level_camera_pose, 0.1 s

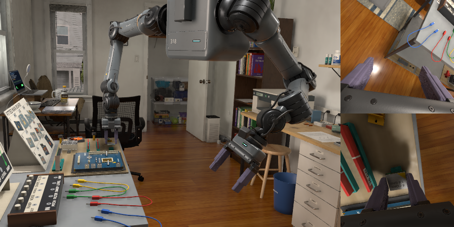R -295 460 1620, 0 100 0, 98 0 20, 39. L 172 346 881, -59 80 -10, -51 -28 81, 94. Camera 517, 1 18 98, 100 -3 0
R426615655500600500598500520039 L543587470441580490449472581094

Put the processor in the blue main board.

R427610646500600500600500495029
